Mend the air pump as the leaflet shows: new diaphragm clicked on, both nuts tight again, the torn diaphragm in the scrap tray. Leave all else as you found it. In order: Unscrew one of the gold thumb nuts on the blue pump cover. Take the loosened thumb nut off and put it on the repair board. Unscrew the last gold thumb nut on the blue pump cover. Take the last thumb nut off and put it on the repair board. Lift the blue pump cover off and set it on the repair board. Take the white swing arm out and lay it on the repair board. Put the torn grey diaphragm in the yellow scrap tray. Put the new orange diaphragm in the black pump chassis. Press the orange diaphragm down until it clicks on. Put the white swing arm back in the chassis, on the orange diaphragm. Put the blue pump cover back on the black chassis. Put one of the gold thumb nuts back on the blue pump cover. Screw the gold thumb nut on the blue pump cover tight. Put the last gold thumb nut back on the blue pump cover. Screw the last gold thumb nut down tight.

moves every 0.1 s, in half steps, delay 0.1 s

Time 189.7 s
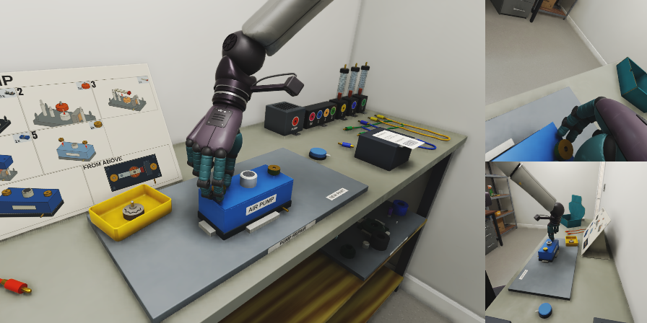C526 R495568361499600500483500402025t515527625i524567626m506567626r490540566l478539560e557459369

R498498500500454500500t500505500i500494500m500500499
R500498500500522500500t500501500i500494500
R502498500500584500500e550464528
R502498500500620500500t500507498i499498499m500496500r500500499l500500499
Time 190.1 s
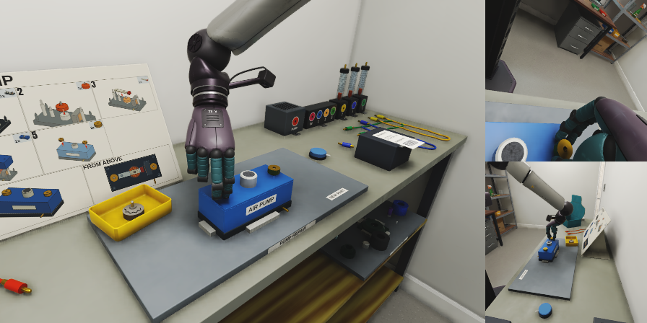C526 R494568361500600500505500400019t516529625i524561626m506566625r490540566l478539560e556460368

R502498500498640500500r500500497l501500498
R502498500498648500500l501500497
R502498500500650502500i499497499m500497499r500500497
R502498500500652500500t500505499r500501498l500501498
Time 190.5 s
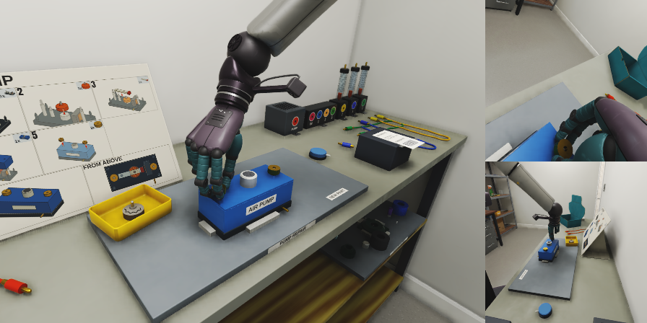C526 R494568361500600499436500423018t516531625i524562626m506565626r490540563l479539557e568450373

R502498500502652500500r500501498
R502498500502652500500e539498515
R504498502502650500500
R506498502502650500500
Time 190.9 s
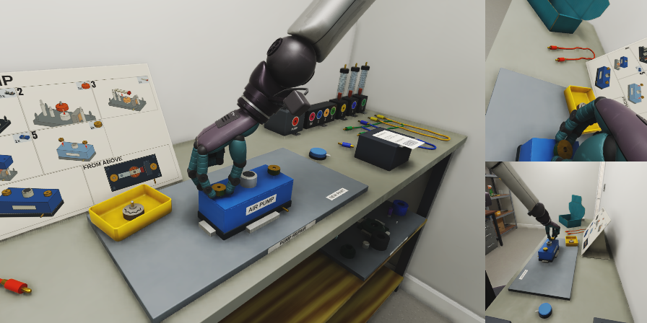C526 R494568360500600499401500486018t516529625i523561625m506564625r490541561l479540556e574447375

R506498502502650498500
R504498502502650498500e441556489
R504498502502650498500
R504498502502650498500
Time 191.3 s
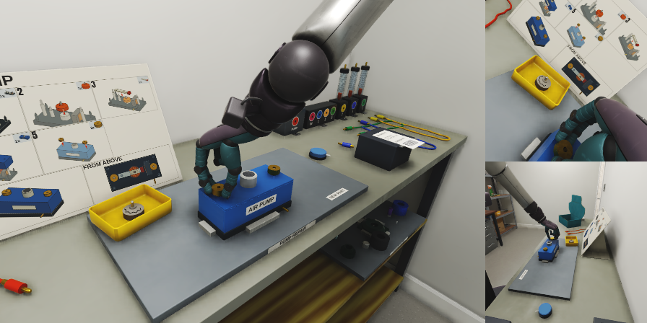C526 R493568361499600498430501571018t515530625i523561626m506564625r490541561l479540556e569456375

R506498500502650498500e411566461
R506498500502650498500
R506498500502650496500
R506498498500650496500e435574461
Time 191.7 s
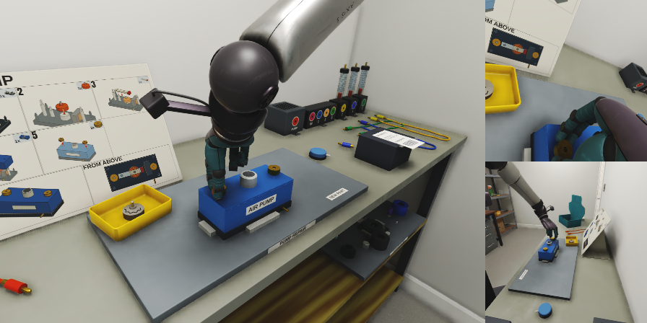C526 R493568361499600499495501600018t515530625i523561626m506564625r490541561l479540556e559463371

R506498498500650496500
R506498498500648498500
R506498498500634498500
R506498498500614498500
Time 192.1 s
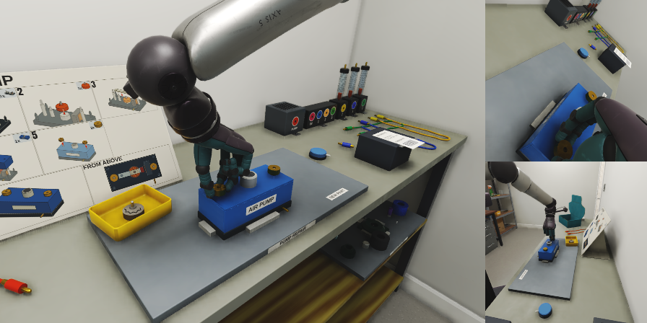C526 R493568362499600500577501564018t515530625i523561626m506564626r490541561l479540556e548477364

R506498498500578498500
hold
hold
hold
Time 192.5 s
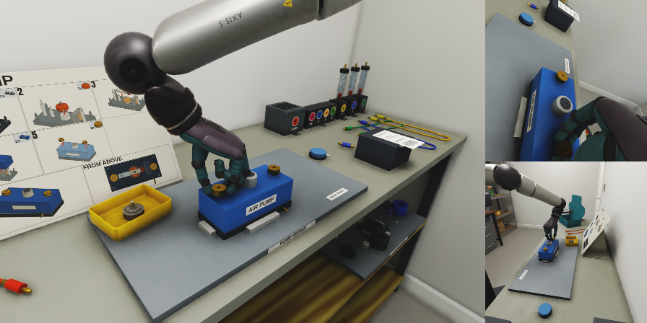C526 R494568361500600500596500526018t516530625i523561626m506564625r490541561l479540556e547481362

hold
hold
R502496496500468502500t500503499i500499499m500499499
R502496496500434502500t500499500i500499500m500499500e511480511
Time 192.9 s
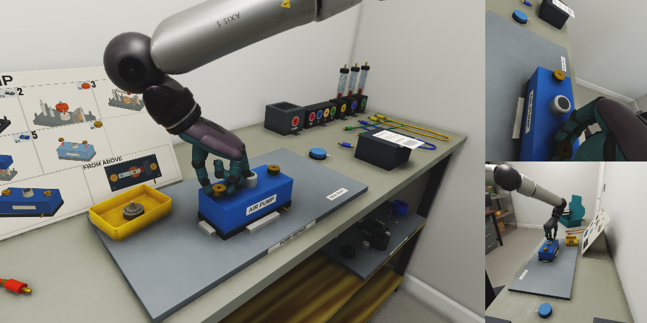C526 R494568361501600500597499525018t516530625i523561626m506564625r490541561l479540556e547481362

R502494496500396502500t500498500i500502500m500502500
R502496496500370500500t499496500i500504500m500505500
R502496496500354500500t498493500i500509500m500508500r500500501l500500501
R502496496500350500500t499495499i500507500m500504500r500500502l500500502
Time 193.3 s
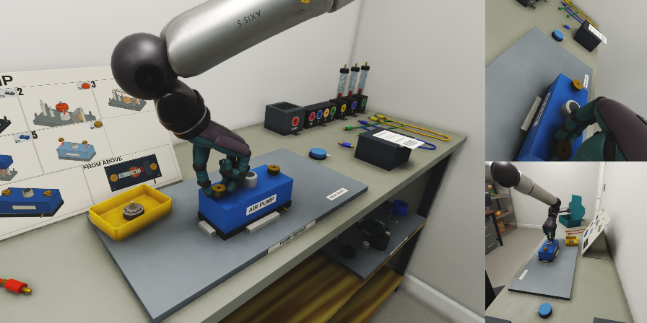C526 R494568361500600500577501564023t516527625i524563626m507566625r490541561l479540556e549476364

R504496496500348500500t499498499r500499503
R506498496500350500500r500499503l500500502e571432542
R506498494502350500500t500501500r500500502
R506498494500350500500r500500502
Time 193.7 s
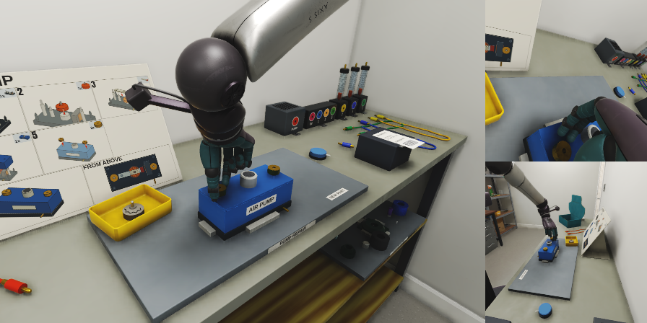C526 R493568361500600500504501600033t515523624i524570626m507570625r490540564l478540558e557464370

R506498494500348502500l500499501e592442535
R508498497500348502500
R508498497500348502500
R508496499500350502500
